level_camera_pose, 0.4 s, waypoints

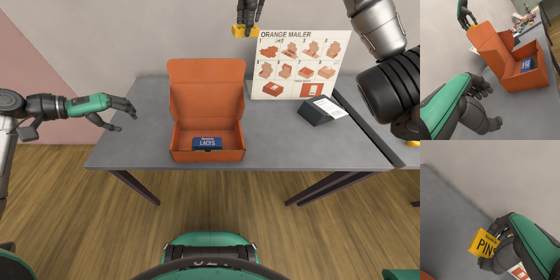R 100 125 506, 0 100 -1, -12 1 99, 47, tips 15 13 124, 21 75 126, 4 75 125, -12 75 121, -27 71 109. L -281 333 328, 36 91 21, -78 42 -47, 52, tips 15 -13 124, 21 -80 125, 4 -80 125, -12 -81 122, -27 -83 110. Base. Head 0 43. Camera 1251, 0 80 60, 100 0 0
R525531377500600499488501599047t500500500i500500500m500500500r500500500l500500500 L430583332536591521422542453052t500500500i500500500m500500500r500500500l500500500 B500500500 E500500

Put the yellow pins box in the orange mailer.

R525530375500600500488500599032t499513499i500493499m500497500r500499500 L430583331536590522422543454052 B460506502
